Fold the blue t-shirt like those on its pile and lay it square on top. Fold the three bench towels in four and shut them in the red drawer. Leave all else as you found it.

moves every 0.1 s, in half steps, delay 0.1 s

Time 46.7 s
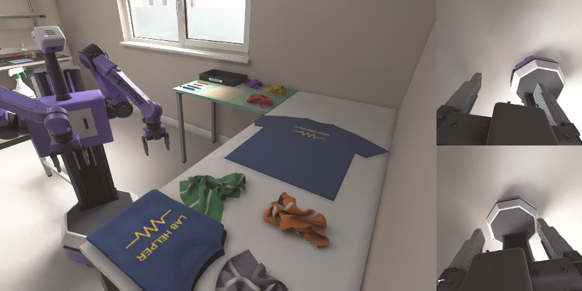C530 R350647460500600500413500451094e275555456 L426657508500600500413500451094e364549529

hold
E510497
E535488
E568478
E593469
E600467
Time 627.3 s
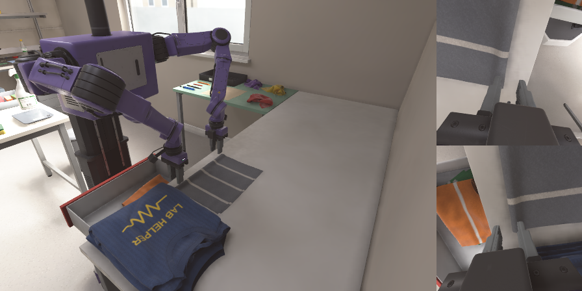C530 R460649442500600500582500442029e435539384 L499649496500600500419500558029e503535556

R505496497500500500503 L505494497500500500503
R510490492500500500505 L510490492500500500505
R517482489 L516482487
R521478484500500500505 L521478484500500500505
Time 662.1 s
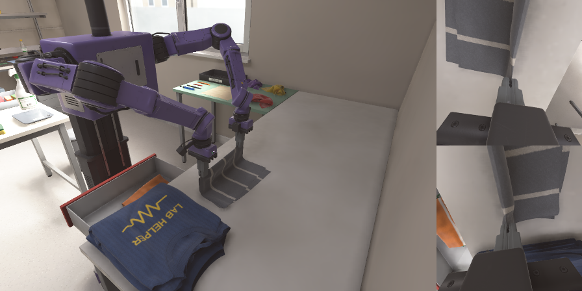C530 R485640435500600500581500442003e435538384 L523640488500600500419500558003e504531550

R469546522 L469546522
R472542520 L472542520
R474540519 L475540521
R475536516e503524505 L476536518
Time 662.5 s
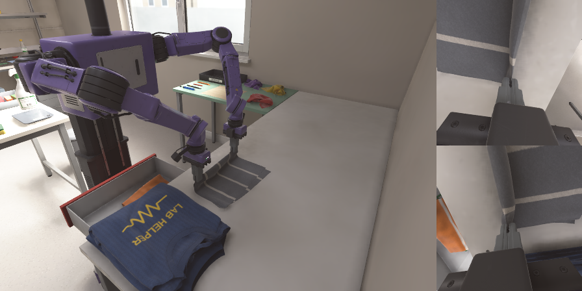C530 R480646438500600500581500442003e437541386 L518646492500600500419500558003e504534551

R476534515 L477534517
R482528512 L480530513
R485524510 L485524510
R489518509 L490518508
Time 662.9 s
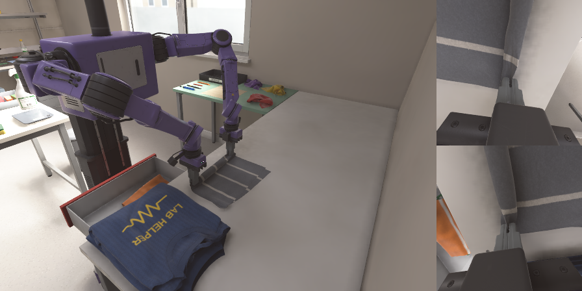C530 R477652441500600500581500442003e437545387 L515652494500600500419500558003e504537551

R491514505 L492512507
hold
hold
R500500500 L500502500
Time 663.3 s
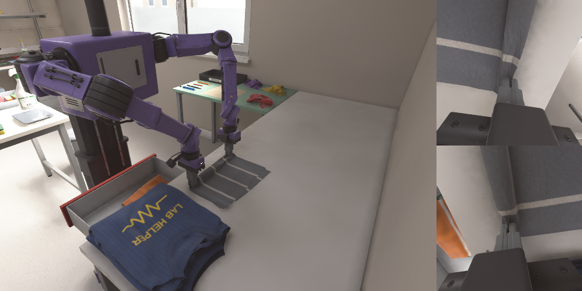C530 R476654441500600500581500442003e438546388 L514653495500600500419500558003e504537552

hold
hold
R498500501500500500510 L500500500
R498502501500500500507 L498500501500500500507
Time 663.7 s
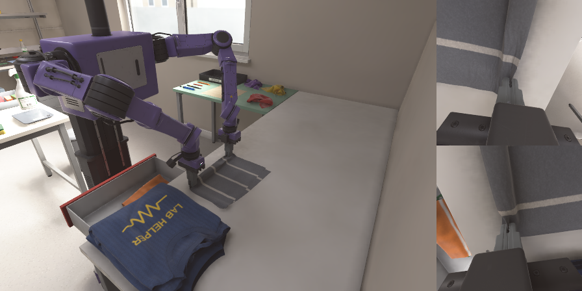C530 R476654441500600500581500442005e438546388 L514654495500600500419500558003e504537551

R496502502 L496502502
R496502502500500500508 L495502503500500500513
R495502503 L495502503
R495504503500500500516 L495502503500500500509
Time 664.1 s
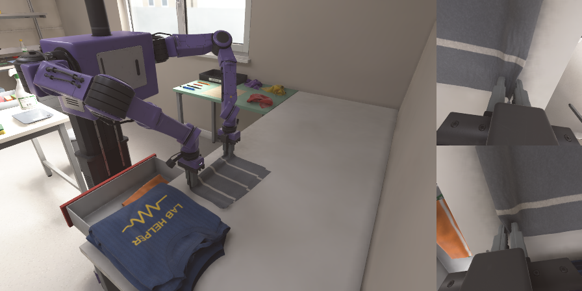C530 R475654442500600500581500442018e438546388 L513654495500600500419500558017e504537552

R493504504 L495504503
R492504507 L494504506
R487502509 L487502509
R480502513 L480500513
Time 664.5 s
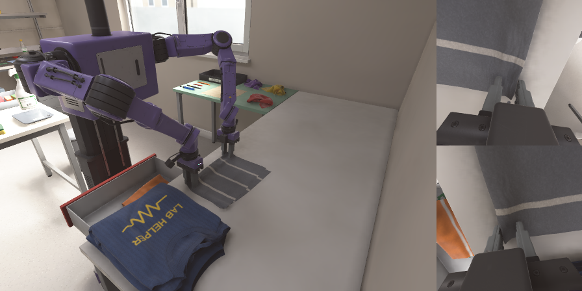C530 R474655443500600500581500442026e438546389 L512655496500600500419500558026e504538552

R475500516 L475500516
R476500518500500500503 L474500519500500500503
R479492516e500500500 L479494516
R484486513e499496498 L485486510
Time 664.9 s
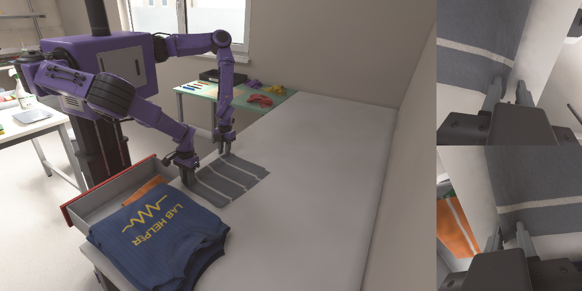C530 R470655446500600500581500442029e439545390 L507654499500600500419500558029e503537555

R490476508 L492478507e493490520
R496474502 L495474503e492490523
R500474500 L498476501
R500480500 L500480500
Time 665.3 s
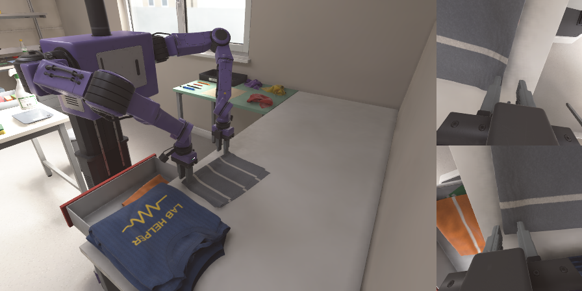C530 R468650447500600500581500442029e438542388 L506650500500600500419500558029e502535558

L500490500
hold
L500498500
hold
hold
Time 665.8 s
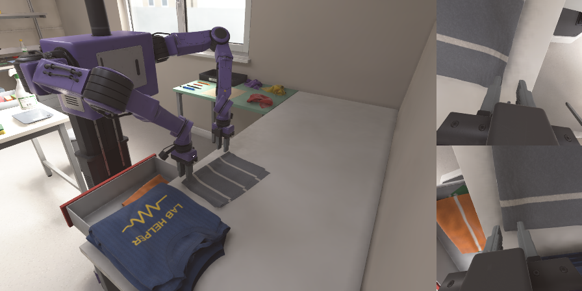C530 R469649446500600500581500442029e438541388 L506649500500600500419500558029e501534559

R505486497500496500503 L499488494500494500503
R511472491500490500506 L499472487502488499505
R521454484500480500500 L499454473502480499500
R527446478500472500500 L495446466500474500503
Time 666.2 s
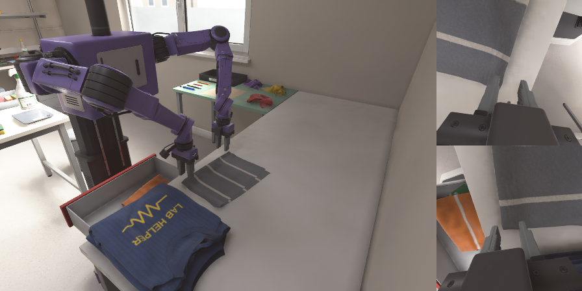C530 R470645445500600500584500446035e437539387 L506645498500600501415500553034e501532558

R536454471500466500500 L488454458500468500500
R542468468500462500504e488500482 L483470457500464500500
R545484466500460500500e492516486 L478484455500460500500
R547492465500458500500e493520488 L475490454500460500500e510494456
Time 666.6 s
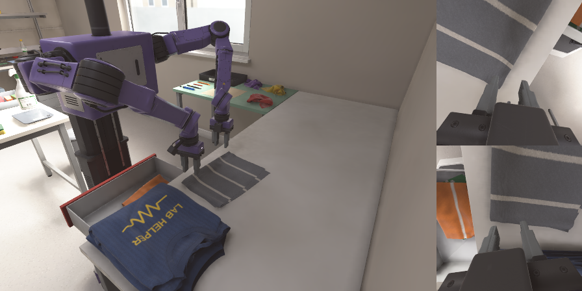C530 R477638440500600500594500466039e435537384 L504638491500600500406500534037e502527553

R549494464500458500500e495518491 L472494454500460500500e510494456
R547496465500458500500 L470496455500460500504e507498455
R547494465500458500500 L470494455500460500500
R545496466499456498504 L469496453498460501500
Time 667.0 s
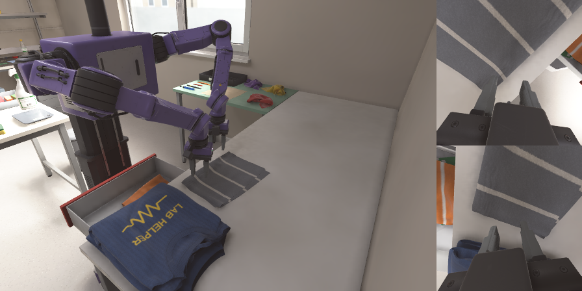C530 R486637434499600501600501492039e434541382 L499637482500600501400500509041e504526544

R542498465499456498500 L469496451498460501500
R542498468499458498500 L469498451500460500500
R540500469500458500500 L468500449500458500500e502498442
R537500473500458500500 L468500449500458500503e500500443
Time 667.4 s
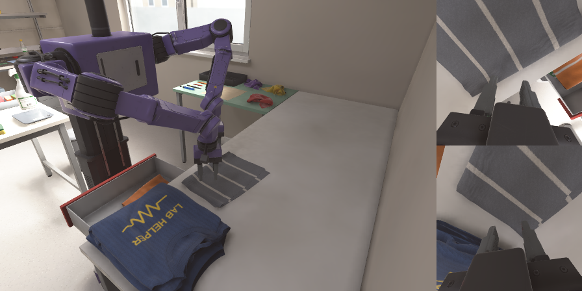C530 R494637428500600500598500519043e434543383 L493637474500600501401500484041e505525534

R536502474500458500500 L467502448500458500500e498500442
R532504475501460497500 L467504445500460500500e494500435
R532508475501460497500 L466508443499458498500e491506430
R529510475501460497500 L465510441499458498500e488506429
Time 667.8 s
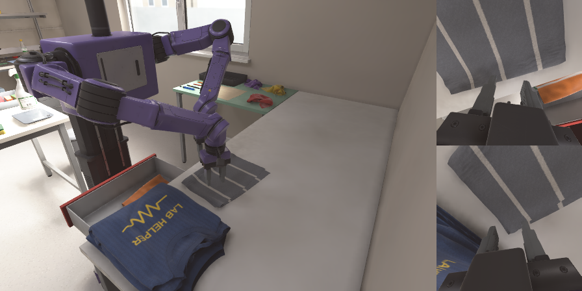C530 R500638423500600501590500543043e435547383 L488638464500600501409501459044e504525522

R529516477501460497500 L464514440501458497500e486508430
R527516478501460497500 L464516440500458500500
R526520481501460497500 L464520438500458500500
R526520481501460497500 L464522438500458500500
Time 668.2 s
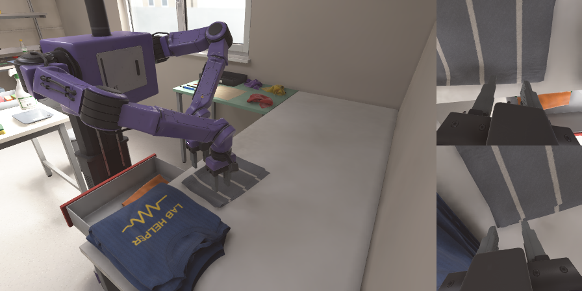C530 R505641419501600501577499564043e435552385 L481641453501600502423502437044e501527509

R521522484499464498500 L466520439501462497500
R519520485499468498500 L470518446499466498500e475518443
R512516489500474500500 L475516459499474498500e482520460
R510510492502482499500 L482512471500482500500
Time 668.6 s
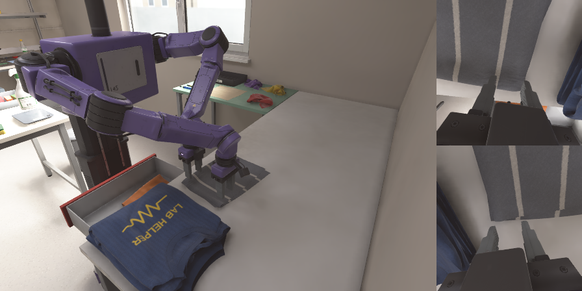C530 R508644417501600502562498579043e436555388 L476644443501600502438503421044e496530498

R505506497500490500500 L490506485500490500500
L496502493
L499500498
hold
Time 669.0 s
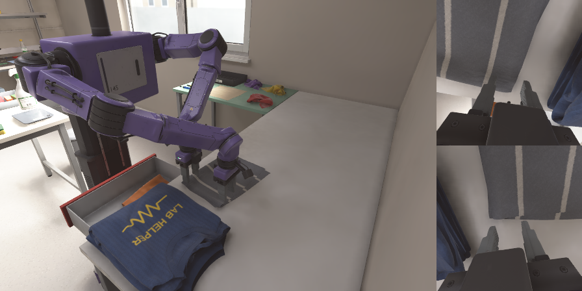C530 R509645416501600502558498581043e436556389 L475645441501600502442503419044e495531496

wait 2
R493504499500502500503e493506492 L501504497
R484508500500504500504 L503508496500504500500
R472514499500506500500 L505514493500506500500
R465518499502508499500 L507518492500510500500
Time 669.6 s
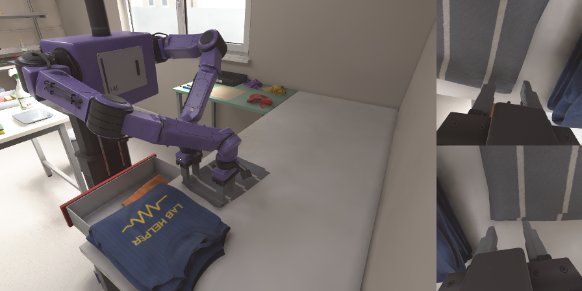C530 R507646416501600502560498580047e435557386 L475646440501600502440503420044e495533495

R462522498500510500500 L507524492500510500500
R467526498500512500503 L505526493500512500500
R477526499500512500500 L504526495500510500500
R487526501 L502524499500508500500
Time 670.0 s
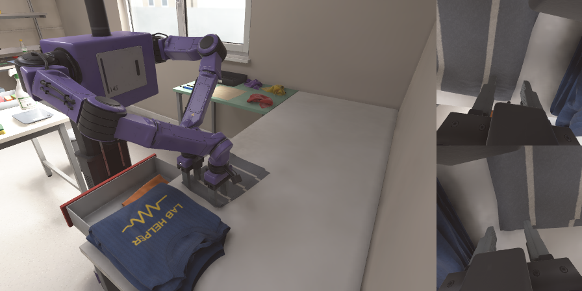C530 R501651416501600502565498576050e432557383 L476651439501600502435503424044e495537494

R496524500 L500524500
R497524499 L500522500
R500520500 L502520499
R500516500 L500516500
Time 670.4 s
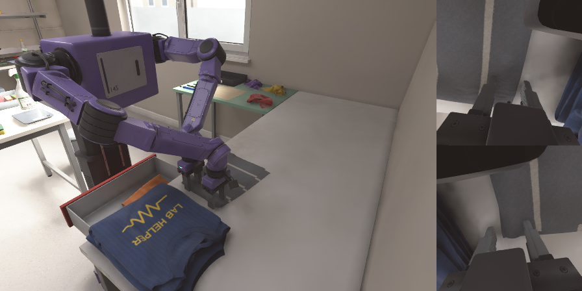C530 R500655416501600502566498575050e432559384 L476655439501600502434503425044e495540493

R501512502 L498514501
R500510500 L500508500
Re496510500 L500504500
hold
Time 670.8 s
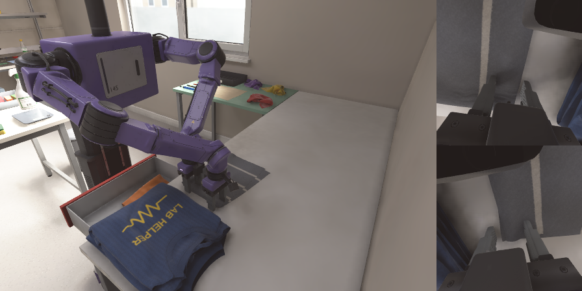C530 R500656416502600502566497575050e433560384 L476656439502600502434503425044e494541493

hold
hold
R501504502498500501493 L501504502498500501493e506506506
R505504504498500501486 L505504504498500501487e508506510
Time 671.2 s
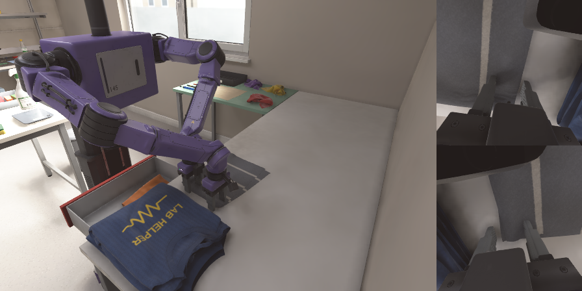C530 R500656416502600502566497575043e432561384 L476656439502600502434503425038e494541493

R506504506 L506504506
R506504506501500502490 L506504506500500500492
R507504508501500502490 L507504508
R507504508501500502495 L507504508500500500493
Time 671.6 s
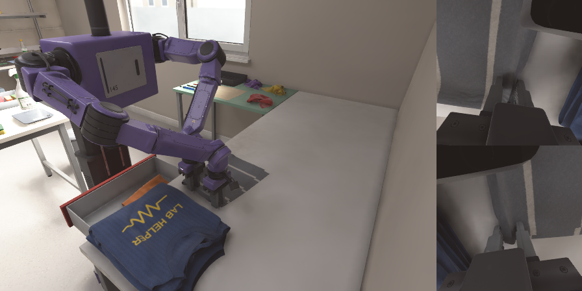C530 R501656417502600502566498575025e433561386 L477656440502600502434503425024e495541494

R507504508 L508504507
R507504508500500500493 L508504507501500502493
R507504508 L507504508
R507504508500500500493 L507504508501500502496
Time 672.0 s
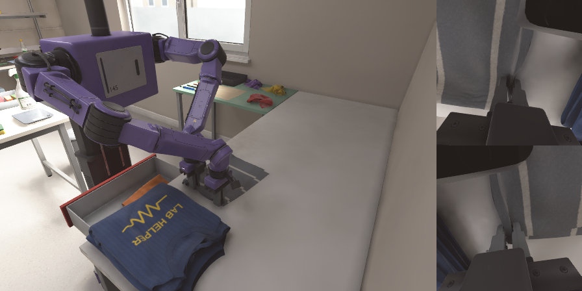C530 R502656418502600502566497575015e434561387 L478656441501600502434502425011e496541495

R507504508 L507504508500500500500
R507504508 L507504508
L506504506
hold
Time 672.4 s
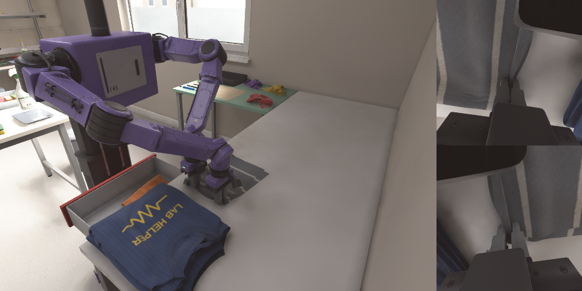C530 R503656419502600502566497575013e435562388 L479656442501600502434502425007e496540496

R501504502501500502504
R500504500501500502490
hold
hold
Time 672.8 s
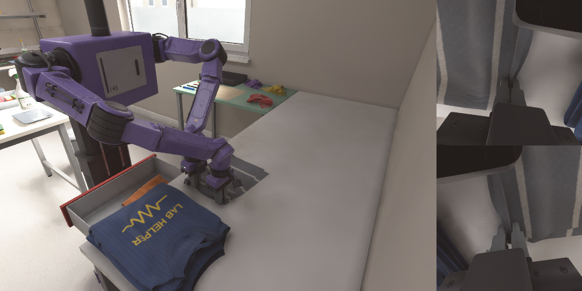C530 R503656419502600502566497575012e435562389 L479656442501600502434502425007e496540496

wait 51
R500502500 L501502502
R500500500498502501500 L502500504
R500492500 L502492504
R501484502496502502500 L502484504499502503495
R504472503 L502472504
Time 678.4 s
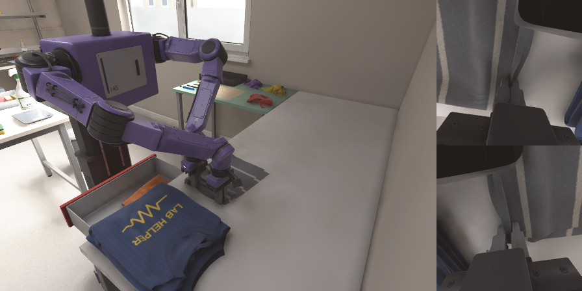C530 R504654420501600501567499574012e435561388 L479654442501600501433501425003e496539496

R504462507497502504500 L503464505496504502500e512480521
R508450510499504503500e505476497 L509452511498506501500e514468529
R510440515499506503500e505472497 L514442517498506501500e516460537
R515432519500508500500e507468496 L520430523500506500500e515450544
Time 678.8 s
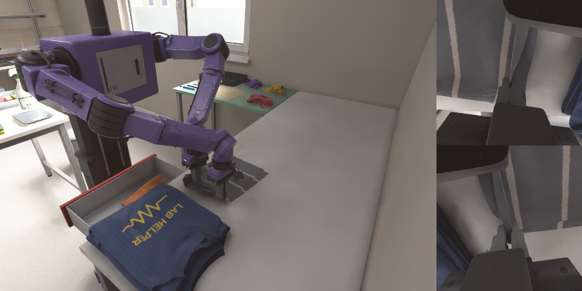C530 R505647421500600500569500573012e436556388 L480647444500600500431500427003e499533501

R516424521500510500500e510460501 L523422529500508500500
R514420522500516500500e507456501 L526420534501516502500
R512416521500522500500e507454501 L529418536501524502500
R509414520500528500500 L533416539501530502500
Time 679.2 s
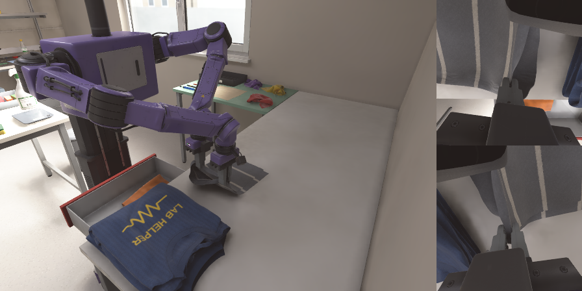C530 R507633425500600500575500566012e437549388 L485633449500600500425500434003e501524512

R507412521501532502500 L537414542502532499500
R504412520501532502500 L537412542502532499500
R501414518500532500500e501448502 L537414542502532499500e499462581
R497420515500532500500e497452499 L532418537500534500500e498474574
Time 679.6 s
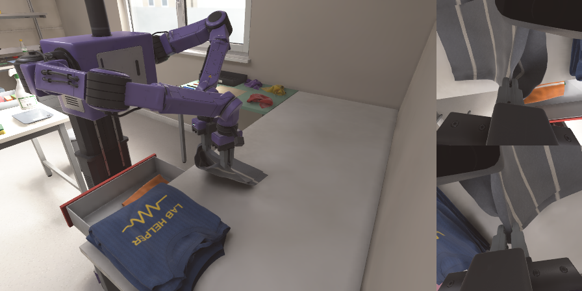C530 R508617428500600500587500550012e438539388 L491617457500600500414500449002e501516526

R492424511500534500500e494452497 L528424530501536502500e495480566
R487428509501536502500e491450496 L525428525503538501500e493482554
R482430508501538502500e488448495 L523432521502538499500e492486548
R477432508501540502500e485448494 L522434520502538499500e493488545
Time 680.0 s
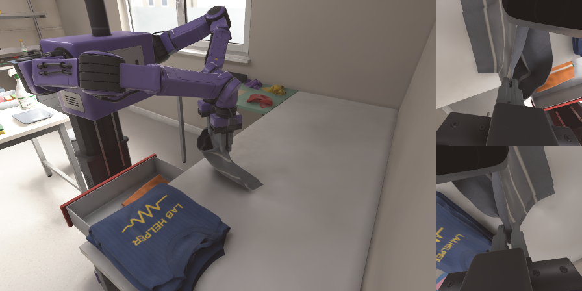C530 R506604430500600500595500530012e436530387 L496604462500600500405500470002e500512537

R474434507498540501500e483448494 L521436518500538500500
R471440509498540501500 L520438516500540500500
R468444508501538502500 L517444514500540500500
R465450508501538502500 L512448509500540500500
